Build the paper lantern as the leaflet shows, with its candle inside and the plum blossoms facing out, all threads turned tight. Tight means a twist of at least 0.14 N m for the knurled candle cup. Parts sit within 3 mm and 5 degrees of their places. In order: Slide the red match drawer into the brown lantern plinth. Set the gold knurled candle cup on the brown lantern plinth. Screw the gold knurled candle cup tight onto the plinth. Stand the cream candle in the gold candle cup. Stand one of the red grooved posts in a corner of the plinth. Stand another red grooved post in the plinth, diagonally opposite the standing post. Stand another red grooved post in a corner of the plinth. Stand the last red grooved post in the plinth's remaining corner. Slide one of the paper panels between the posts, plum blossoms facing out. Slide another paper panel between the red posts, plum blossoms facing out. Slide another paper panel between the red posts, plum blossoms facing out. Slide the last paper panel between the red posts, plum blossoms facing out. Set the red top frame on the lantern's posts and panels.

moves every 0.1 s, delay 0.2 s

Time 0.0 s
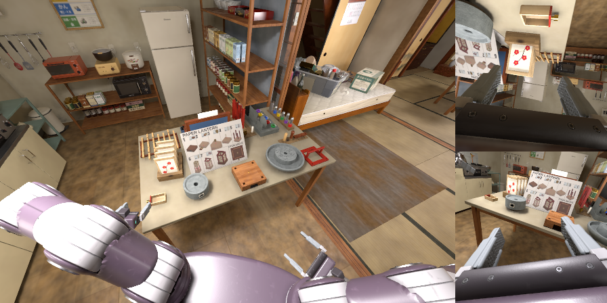C546 R563680300434507575568464563094e625612258 L397682340497549587400499498094e400585289

hold
R502502501500500498500 L504498501499499499500
R506507502499500495500 L511495502497497496500
R512513504497499491500 L520490505495495493500
R517518506496499487500 L529486507493493490500
R520521507496499484500 L535484508491492489500
R522524508496499482500 L537483509490491488500
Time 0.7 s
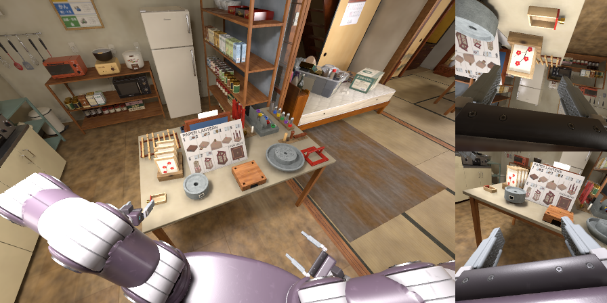C546 R566684301434515574564459565094e625611260 L402679342496554584400506492094e404581291

R523525508495499481500 L538483509490490487500
R523524507495499481500 L538482509490490487500
R523524507495499481500 L535484509490490488500
R523524507495499482500 L528488509490489489500
R523522508495499482500 L518495509490487492500
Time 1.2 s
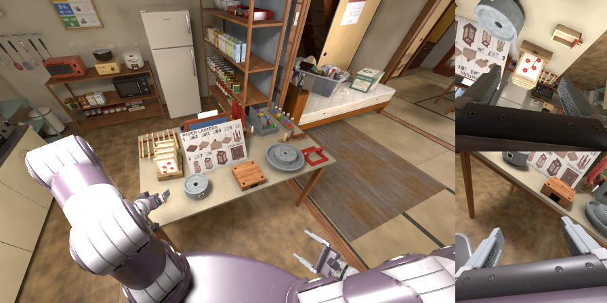C546 R577697305442541570547446570094e624606265 L422670346496569572407525471094e424563301

R525521508494499481500 L507501510489485495500
R525519507494498481500 L502505509489485497500
R525517507494498482500 L502507509490485497500
R527515508494498482500 L508508508490485496500
R527513508493497482500 L515508507490485494500
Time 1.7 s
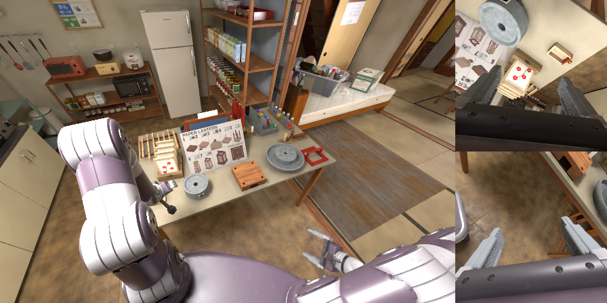C546 R590709309457565563525441577094e621603272 L429670352488582556422527444094e441555304

R528511507493497482500 L523507507491486491500
R529509507492497483500 L530506506491487489500
R528507507493497484500 L533503506493489489500
R524505506494497486500 L533502505494491489500
R521504504494497488500 L532501504495493489500
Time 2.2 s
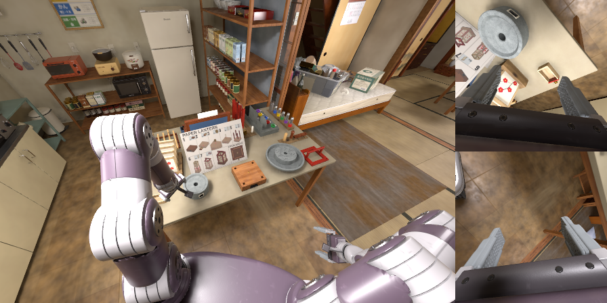C546 R605716313477583551503448585094e616599280 L440674356489592537443525421094e450556310

R521502505494497488500 L535499505496493488500
R522501507493497487500 L540497506496493487500
R523500509492497486500 L547495506496494485500
R522497512490496486500 L552494508496494484500
R518494512490496488500 L546494508497495485500
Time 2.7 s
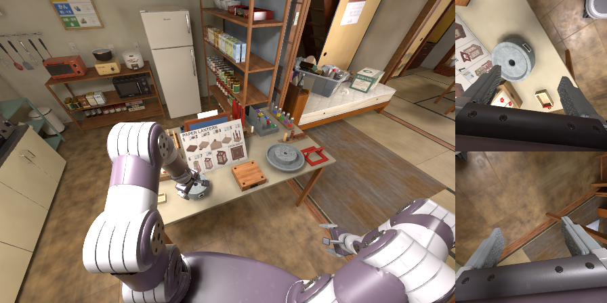C546 R617719316494591540486459590094e612597286 L460674359504596528461528412094e458559308

R510495507494497493500 L526495504499497491500
Re504497507 Le500505492
Re508497506
hold
L499499500500500499500
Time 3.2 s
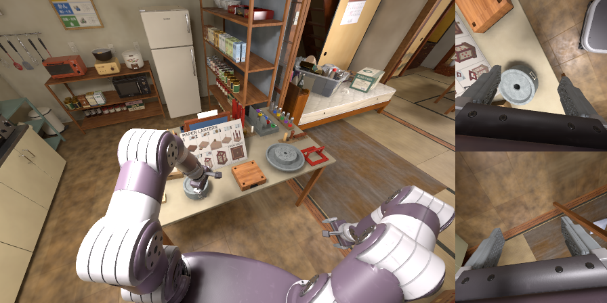C546 R624717319505595530476472593094e608594292 L476672361518595526471530409094e462561306

hold
hold
L498500499
R499499499
R500498500500500499471 L501499500500500499466
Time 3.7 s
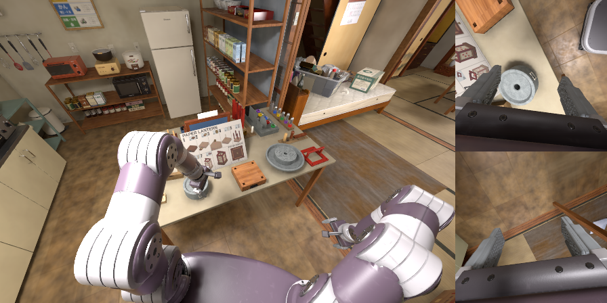C546 R624718320505595530476472593094e609595293 L476673361519595526471530409094e462562305

R504493507495498496500 L521495503499498494500
R509488515490495492500 L541492505498496488500
R506487517490495493500 L541493505498496487500
R499488513493496496500 L528496504498497490500
R496489509495497498500 L519497502499498493500
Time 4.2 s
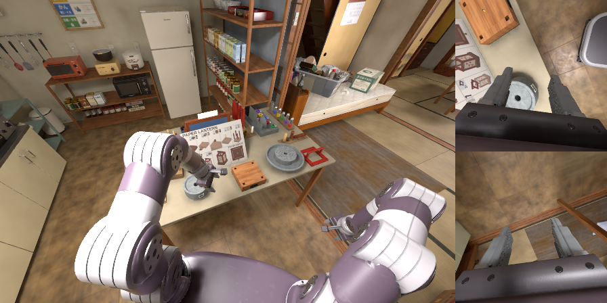C546 R626715324511597522471482594065e606593297 L487671363528593525478531408060e464563306

R496490509495497498500 L517498502499498494500
R495491510495497499500 L518498502499498494500
R493491511495496500500e491494511 L519499503498497493500e504507503
R485485518494494502500e482493510 L528502505496495490500
R470475526492491505500 L539508506494493487500
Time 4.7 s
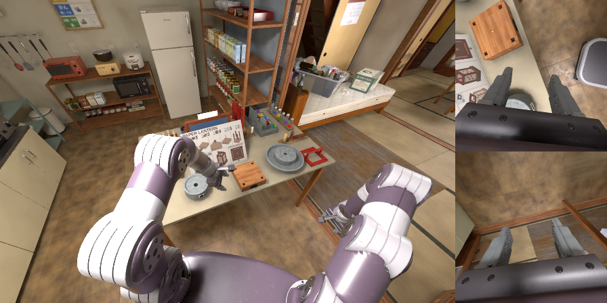C546 R625712329513598513465493593065e602590305 L498672365538589524486531406060e467567307

R460468533493490508500 L543510509493491485500
R463474529494492508500 L541516510491490485500
R472482521496494506500 L541519510491490486500
R481487514497496504500 L541519510491490486500
R490492507498498503500 L538518509491491487500
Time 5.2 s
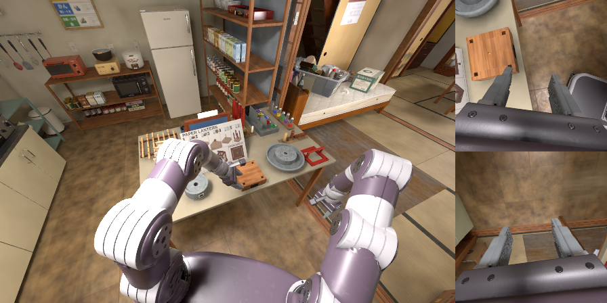C546 R611699342503600502453500588065e591582310 L518676369554582519506519402060e473575313

L534516508492491488500
L526513506494493490500
L518508504496495493500
L509503503498497496500
L502501501
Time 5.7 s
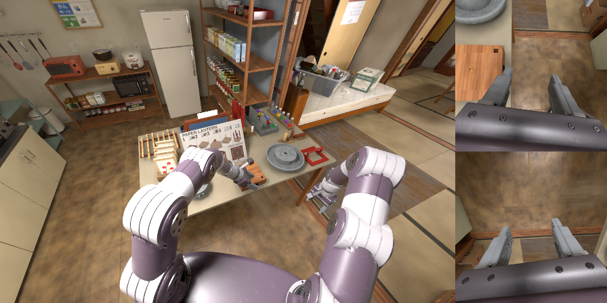C546 R607697345500600500450500587065e587581311 L536685374567572516522502402060e480590321

L499500499
hold
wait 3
R498498498 L498498498
hold
hold
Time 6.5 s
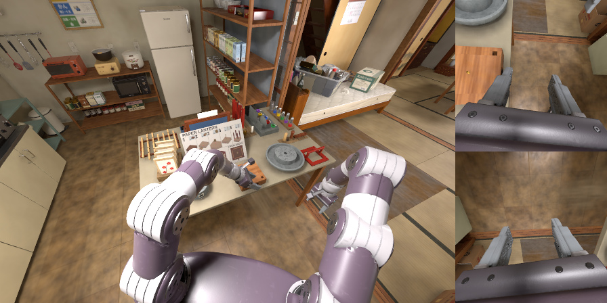C546 R607697345500600500450500587065e588581311 L538686374569571517524500403060e481592322

hold
hold
B499503500
B498508500
B497515501
B495522501
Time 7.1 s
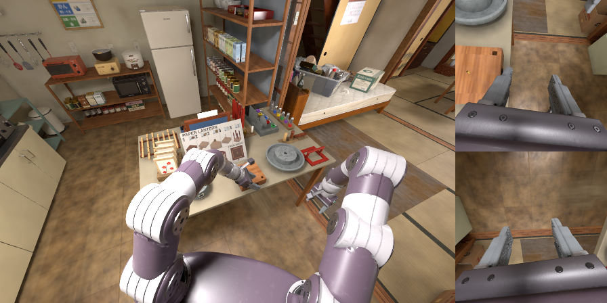C546 R607697344500600500450500587065e587580311 L537686374569571517524500403060e480592322

B493529501
B492536501
B491542502
B489547502
B488552502
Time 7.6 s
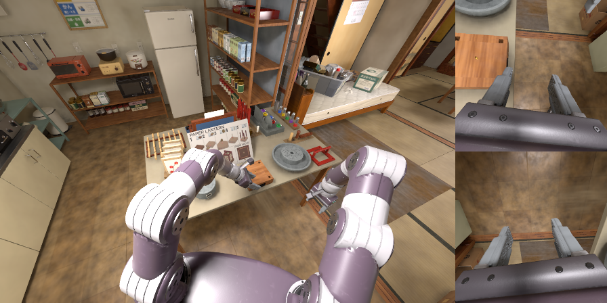C546 R606697344500600500450500587065e587580311 L537686374569571517524500403060e480592322

B487557502
B486562502
B485565502
B485567502
B484570503
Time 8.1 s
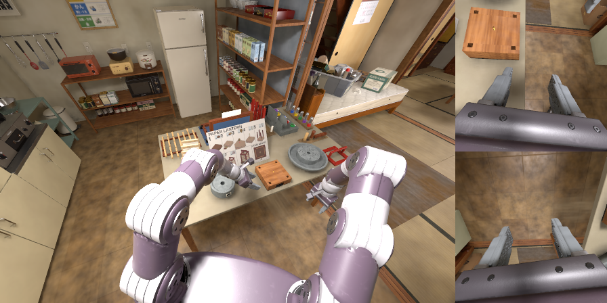C546 R606697344500600500450500587065e587580311 L537686374569571517524500403060e480592322

B484572503
B484573503
B484573503
B483572503
B484570502
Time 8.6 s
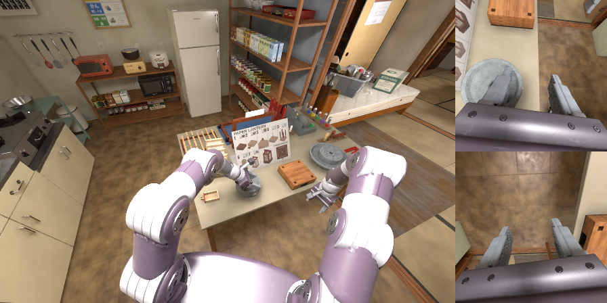C546 R607697344500600500450500587065e588580311 L537686374569571517524500403060e481592322

L500499499 B484568502
B485567502
B486562503
B486560502
B487554502
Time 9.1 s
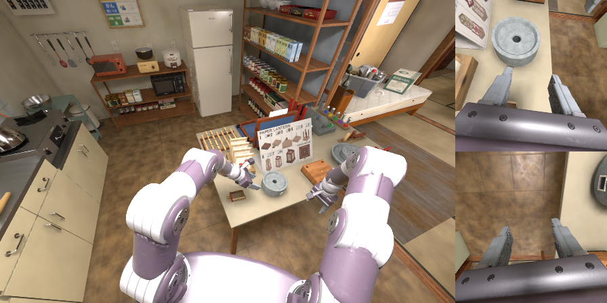C546 R607697344500600500450500587065e588580311 L538686374569571517524500403060e481592322

B489549502
B490544502
B491539501
B493532501
B495526501
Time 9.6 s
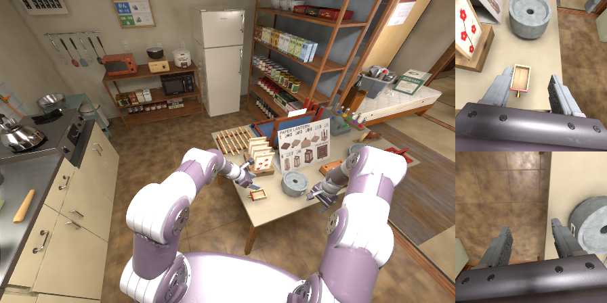C546 R607697344500600500450500587065e588580311 L538686374569571517524500403060e481592322

B496519501
B497512500
hold
hold
hold
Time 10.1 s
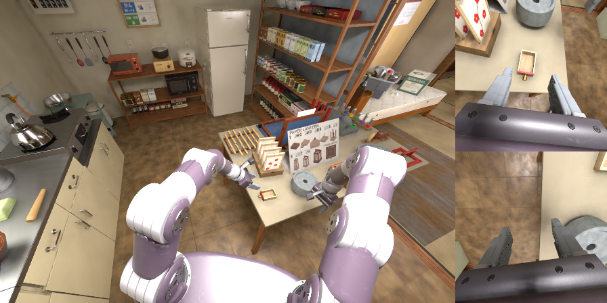C546 R607697344500600500450500587065e589580311 L538686374569570517524500403060e482592322

hold
hold
hold
L498508499
L498518500
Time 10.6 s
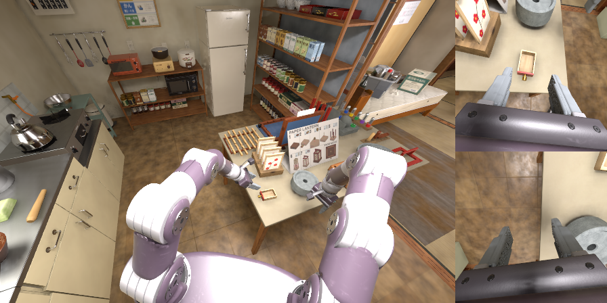C546 R607697344500600500450500587065e587580311 L537686374569571517524500403060e481592322

L497530501
L496537501
L495545500
L497547501501500499500
L502547502
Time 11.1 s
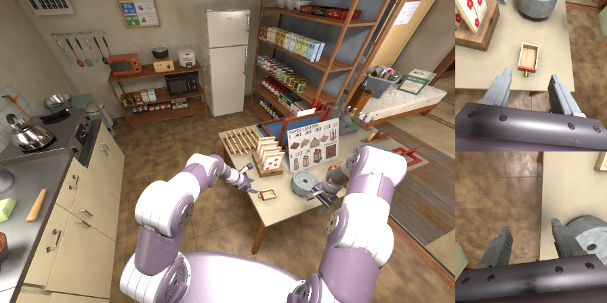C546 R607697344500600500450500587065e587580311 L537698375569571516524500403060e481602325

L509542503
L516534504
L520526504
L518518504
L513513503
